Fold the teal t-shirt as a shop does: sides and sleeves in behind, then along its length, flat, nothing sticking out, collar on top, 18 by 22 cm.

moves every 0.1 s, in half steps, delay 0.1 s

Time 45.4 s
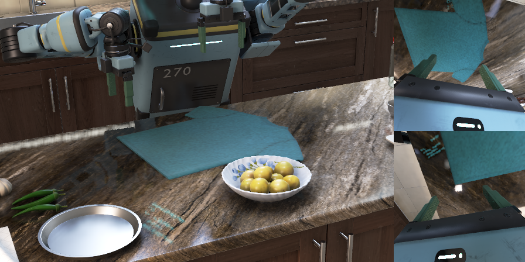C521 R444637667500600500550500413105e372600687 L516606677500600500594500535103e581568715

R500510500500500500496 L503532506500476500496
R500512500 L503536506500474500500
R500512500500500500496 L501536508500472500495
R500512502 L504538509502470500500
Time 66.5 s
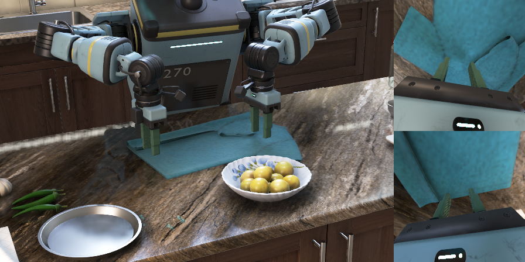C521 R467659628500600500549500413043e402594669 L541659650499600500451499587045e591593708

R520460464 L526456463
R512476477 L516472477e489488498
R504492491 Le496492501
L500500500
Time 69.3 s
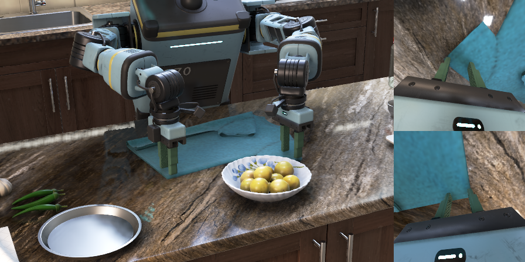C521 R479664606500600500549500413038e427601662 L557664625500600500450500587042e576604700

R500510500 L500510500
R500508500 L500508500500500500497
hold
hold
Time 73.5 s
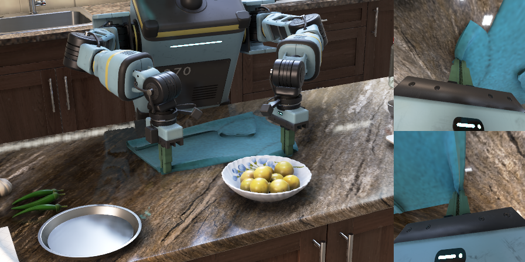C521 R477666609500600500549500413004e422601663 L555665629500600499451501587004e580603702

R498494502493500497500 L497480507495500497500
R498490502491500497500 L496474509493500497500
R499490504491500496500 L494470511493500497500
R497490505493500493500e477484506 L494468513493500495500
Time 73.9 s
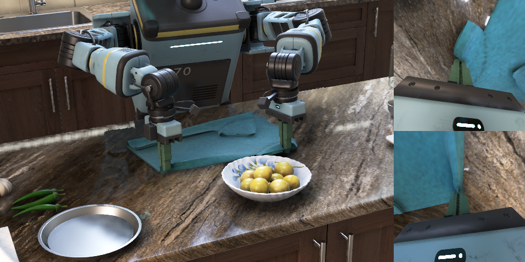C521 R477664610503600494550494413004e419600663 L554660631502600495451505587004e583599703

R497488505491500494500e473482509 L491468516493500495500
R497488507491500496500 L489468518491500496500e515464516
R495488507491502496500 L488470523491500496500e513462516
R495488507489500494500 L486468525491500496500
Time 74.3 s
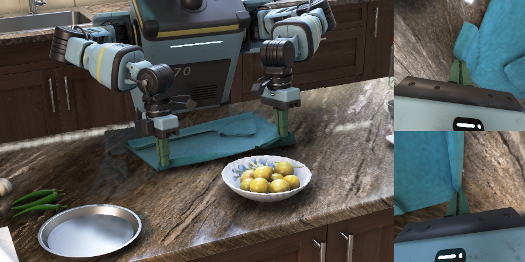C521 R476662611507599488549486414004e413597665 L552653634506599489451513586004e586592706

R494488509489500494500 L485470527491500496500
R494488509488500492500 L481470530491500496500
R494490511488500492500 L480472534491500494500
R494492513489500494500 L478476538491500494500
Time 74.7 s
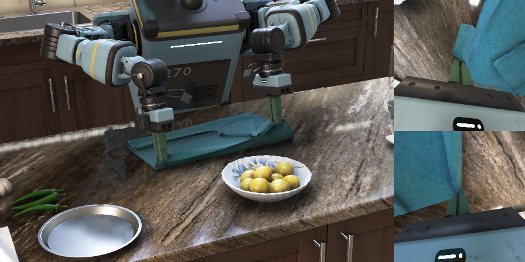C521 R475659613512597479548476415004e406595667 L548647641510598482452521585004e590585711

R492492514489500494500 L479480540489500494500
R492492514488500492500 L479482540489500494500
R492494514488500492500 L477486541491500494500
R492496514487500494500 L475490541491500496500
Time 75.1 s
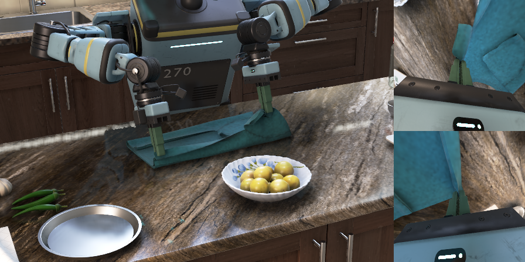C521 R473657616517594471546466418004e399594670 L544642649515595474453530583004e592579715

R492496514487500494500 L475496543489500496500
R492498514486500492500 L477500543489500494500
R492500514488500492500 L477504543491500494500
R492500514488500492500e474502515 L475510541491500494500
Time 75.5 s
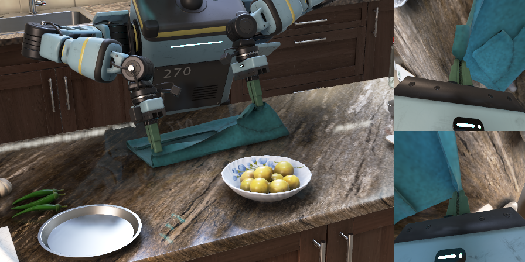C521 R471657619521590462544456422004e392595673 L538642659519592466455539580004e592574717

R492502514489498494500e474500515 L477514541489500494500e493502495
R494504513489498494500 L478516538491500494500e492508489
R494504511489500494500 L482520534491500494500
R494504509489500494500 L481522530491500494500
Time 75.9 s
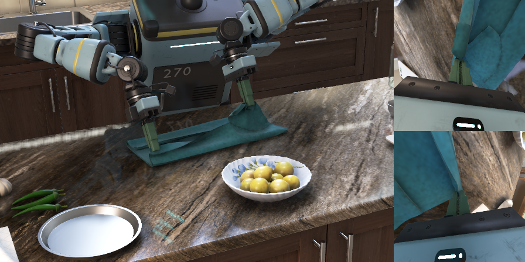C521 R470657622526585454542447426004e386596676 L533645667523588459457547577004e590573717

R494506509489500494500 L483524529491500494500
R496508509489500494500 L485524527491500494500
R497508509489500494500 L488526523491500496500
R497506507489500494500 L489528520491500496500
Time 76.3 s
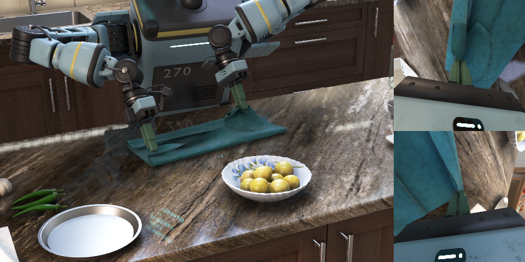C521 R469659624529580447539440431004e382598679 L530650674527584453459555573003e585573714

R497506505491500494500 L491526518491500496500
R497508505493500495500 L493524516493500495500
R499506504491500496500 L494524511493500495500
R499504504491500496500 L496522509493500497500e474502490
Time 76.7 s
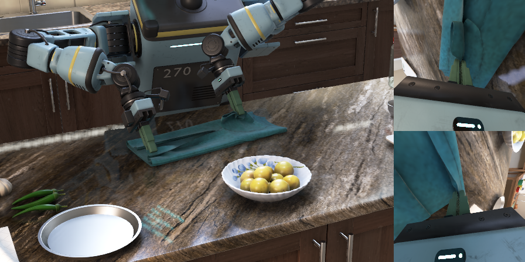C521 R468660625532575442537434435004e379601680 L528656677530580448461560570003e580575711

R499506504493500495500 L495520507493500497500e476504490
R498504502495500497500 L497516507493500497500
R500502500 L498512502
hold
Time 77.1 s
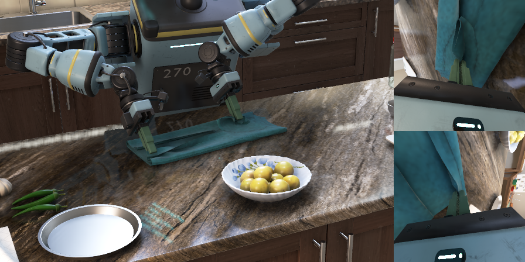C521 R468661626534571439535430438004e377604682 L527660679531577444462564567003e575576708

L500500500
hold
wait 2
R503500493 L505500493
R506500489 L508500486
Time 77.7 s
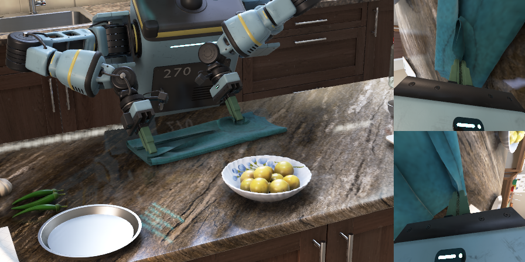C521 R468661626534571439535430438004e377604682 L527660679531577444462564567003e575576708

hold
R501500496498500498510 L501500496500500500510
R502498498498500498508 L502498498500500498508
R501494496500500500507 L503496495500500498506
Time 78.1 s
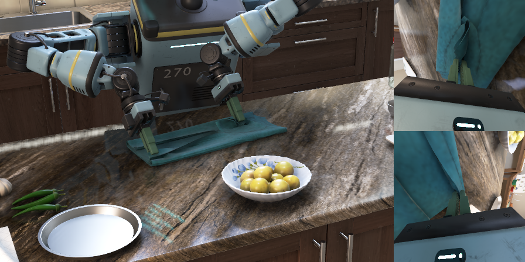C521 R469661624535571439535429438012e378604681 L528660677531577444462564567013e576577708

R503492493 L503494493500500500500
R505494493500500500509 L503494493500500502509
R503494495 L503494495
R503492495500500500509 L503494495500500500509
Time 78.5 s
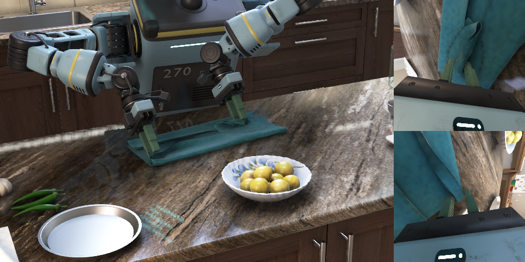C521 R469660623535571438535429438027e379603680 L529659675531577444462564567027e577576709

R503492493 L505492493
R503494493 L505494493
hold
L500498498
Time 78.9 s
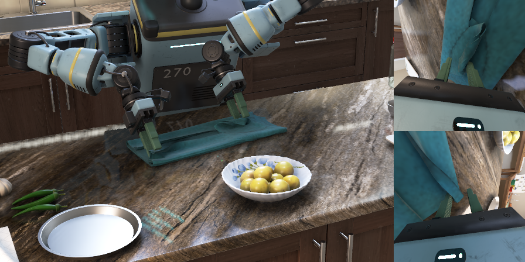C521 R470658622535571439535429438036e379602680 L529657674531577444462564567036e578576710

R500500500
L500500500
hold
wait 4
R500502500512500508500 L498502502509500504503
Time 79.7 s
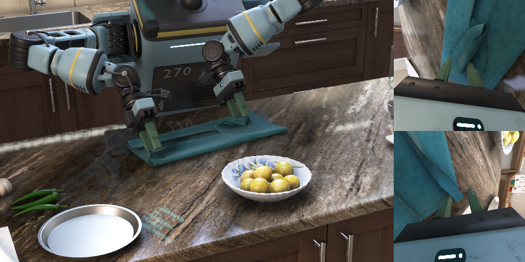C521 R470658622535571439535429438036e380602680 L529657674531577444462564567036e578576710

R500504500525500514500e530468484 L497504505518500509504
R502502500529500517500 L497504505521500513500
R500504502529500517500 L496504503521500513500
R499504504527500515500 L496504503523500512500
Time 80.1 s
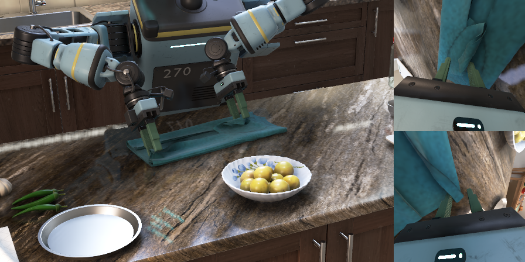C521 R470659622528581449540442429036e384597677 L529658675527584452459555573040e582577711

R499504504527502513500 L496504503523500514500
R498506502527502513500 L496504503523500514500e523512506
R500506502525500514500 L496506503525500514503
R499506504523500514500 L496504503525500514500
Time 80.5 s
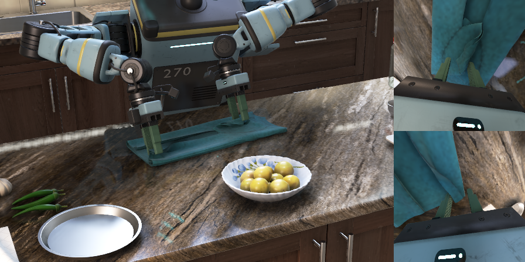C521 R470660623519593468545463419036e391594674 L528659675518593468454537581040e588580712

R497508507523500514500 L496504503525500516500
R497508507523500512500e536492485 L496506503525500514500
R497506509523500512500 L496506503523500512500
R494504511521500513500 L495506507518500511500
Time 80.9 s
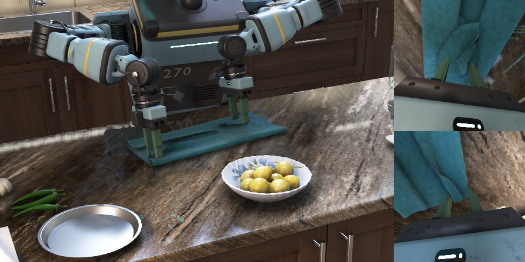C521 R470661624509598485548482414036e399593670 L528660676508599486452516586043e592585712

R490506514521500513500 L494504509514500508500
R491504516518500511500 L490502514511500506500
R489502518518500509500 L487502519509500504500
R487502521516500509500 L488502523509500504500
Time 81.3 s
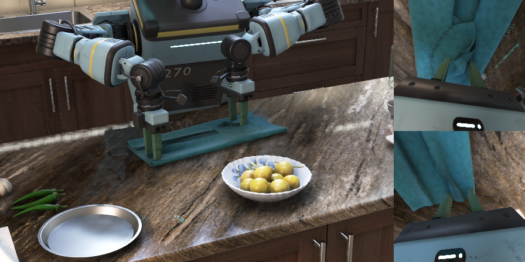C521 R468662627500600500549500413036e404593668 L526661678501600498451502587043e593588711

R489500520516500509500 L486502525509500504500
R489500520516500509500 L483500529509500504500
R489498520514500508500 L481500532509500504500
R487498521511500506500 L481500532509500506500e498496500
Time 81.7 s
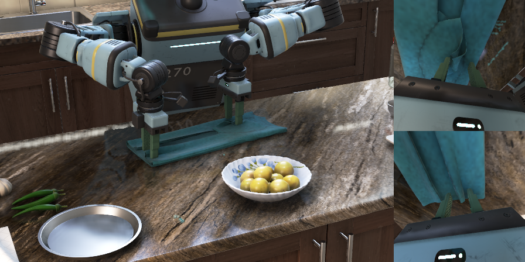C521 R466662631493599512549514414036e406594667 L523661683498600504451495587043e593590711

R489498520511502506500 L483500529509500504500e500498500
R489498520509502506500 L487498527507500503500e498502498
R489498518507500505500 L489498520505498503500
R489498518 L492498514
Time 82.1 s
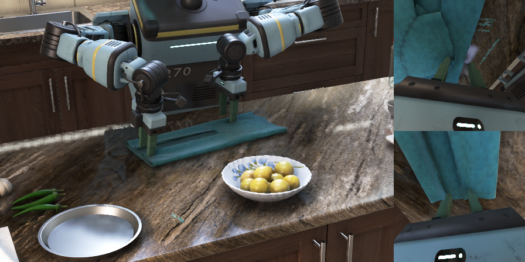C521 R463662636489597520547523415036e407594667 L519661690494599511451488587043e593590711

R493496518502502500503e489490506 L496496509502498502500
R497490515498506498500 L501490506500496500500
R499484516494508499500 L507484505500492498503
R501478518489512498500 L511480504499488496503
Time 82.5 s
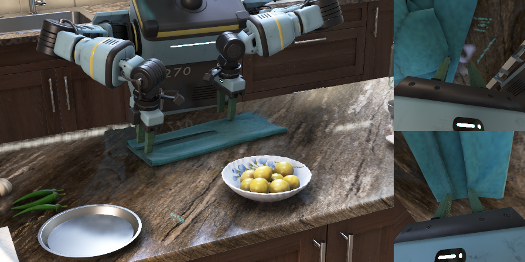C521 R461661639488597521546524415039e404592668 L518660692493599512450486585043e593589711

R503476518489514498503 L511476506497484496500
R506474519489516498500 L514474510497484496500
R508474523489518498500 L516474509499482496500
R511474526489520496500 L523476504499480496500
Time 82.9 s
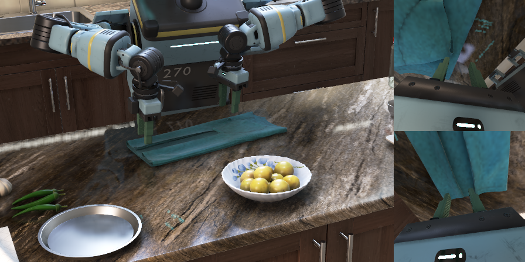C521 R462656643491599515537517409042e399589671 L521655694494599509440489580046e595585714

R516476532491522496500 L532478496499478496500
R523474537491524497500e498476511 L543478488499476496500
R530474541491526497504e503478508 L554478482499474496500
R537472546491530497500e507482505 L565476476497470496500
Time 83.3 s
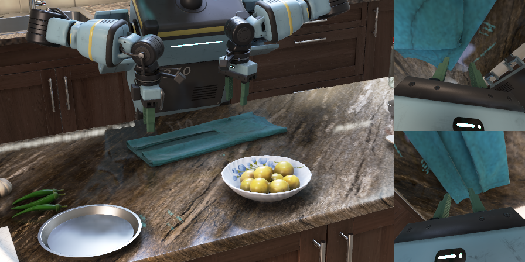C521 R465650650496600508521509403042e397585674 L528650693496600508428491569046e600582719

R537474546493530497500e506490501 L564478474497470496500
R524484530496518499500 L540486485500482498500
L513496494
hold
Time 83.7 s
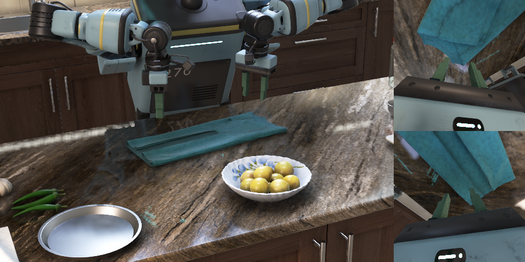C521 R472645659498600503503503400046e398582675 L540645689496600506416493554046e607581726

hold
hold
hold
hold
hold
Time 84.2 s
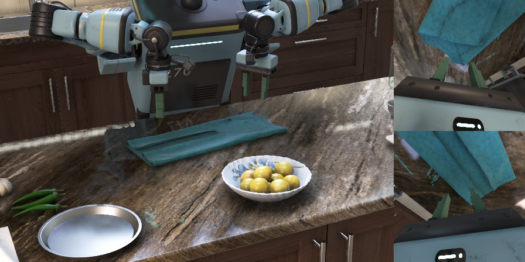C521 R472645659498600503503503400046e398582674 L540645689496600506416494554046e607581726

R498498500
hold
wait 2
R519500517498512498500 L510500486500486498503
R539500536495522497500 L519500472502474498500
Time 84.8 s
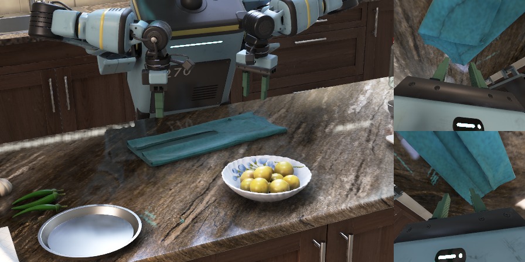C521 R472645659498600503503503400046e398582675 L540645689496600506416494554046e607581726

R546500542495526497500e530498488 L525500469502470498500
R546500540496526499503e532500486 L523502471500472498500
R544500539498526498500 L521504472500472498500
R546500539497526496500 L521504472502472498500
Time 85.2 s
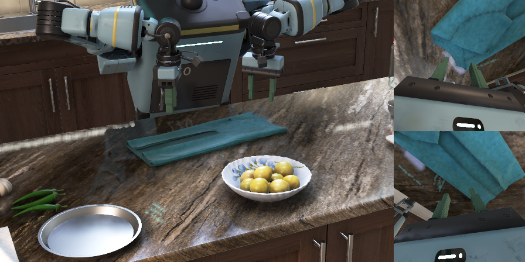C521 R481645667500600500484500401050e404581673 L544645683497600506407495535049e607581726

R548500538497524496500 L520504474502472498500e496496499
R547500536497524496500 L518504476500474498500e496492501
R547500534497524496500 L516504479500474498500
R546498532497524496500 L515506481500476498500
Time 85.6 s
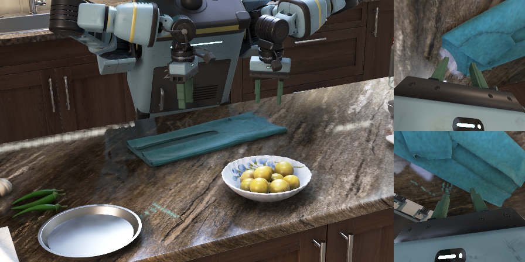C521 R491645676501600498466498406049e414577671 L549646677497600506401496515049e606581725

R550500532497524496500 L511506484500476498500
R550500530497522496500e556502494 L510506486500476498500
R552502529500522498500e556504494 L508506488502476500500
R554504529499524496500e561500499 L508506488502478500500
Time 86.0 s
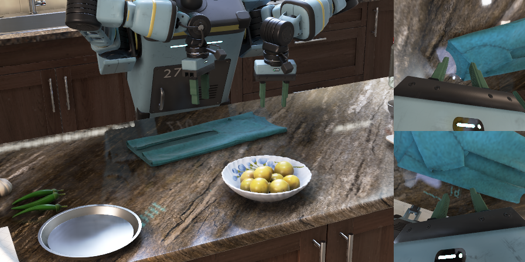C521 R501645683502600495449497414049e425575671 L551647673497600506400497496049e606581725

R558506530499524496500e564494505 L508508490500478498500
R561508532499524496500e567490510 L507510493500478498500
R558512530497524496500 L505510493500478498500
R556514529499524496500 L505512493502478498500
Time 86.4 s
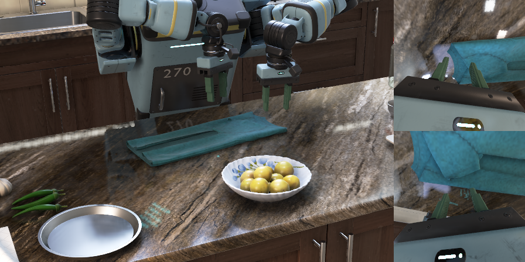C521 R514646689503600494434498425049e440574672 L553649671496600506402498479049e606581724

R554514527499522496500 L505512493502480498500
R551514525500520498500 L505514493500480500500
R547516524500518498500 L503514495500482500500
R542516519500516498500e546500516 L504514499500486498500
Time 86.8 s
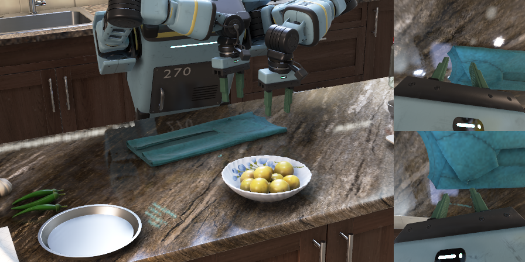C521 R525649695504600493422498437049e453574675 L554652669496600506407499464049e605582723

R533516514500514498500e537500514 L500514500500488498500
R526516511500512498500e530504511 L498512500500490500500
R524518510502508498500e526508508 L500514500500492500500
R522520508502508498500 L500514500500494500500
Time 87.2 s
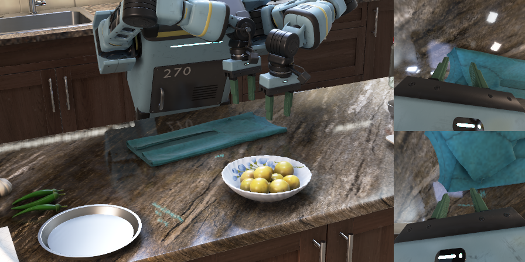C521 R533653699504600492416499446049e462574678 L554655669497600506411500455049e605583723

R519522507500508498500 L500514500500494500500
R515520503 L500514500
R507512503500502500500
L500502500
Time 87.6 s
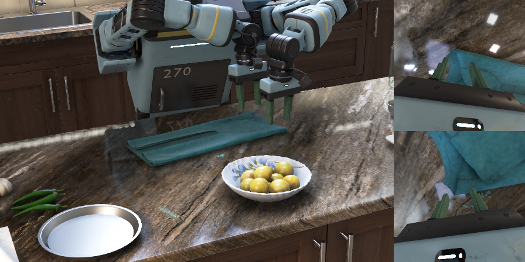C521 R537657701504600492413500450049e467577679 L554658669496600506413500451049e605584722

R500500500
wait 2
R499504496500500502500 L500502498
R499506492503500504500 L498506498498498500500
R498508490503500506500 L496510499496498501500
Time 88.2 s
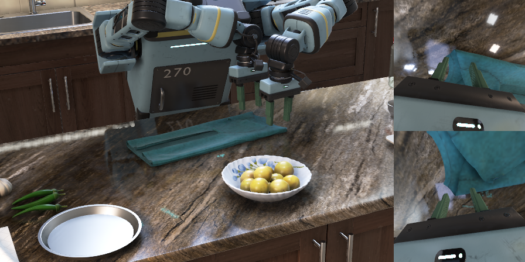C521 R537658701504600493413499451049e468577679 L554658669496600506413500451049e605584722

R496510491503500506500 L498510498494500501500
R497512492501500506500 L498512498494500503500
R499514492501500504500 L498514500496500503500
R499514494501500504500 L498514500
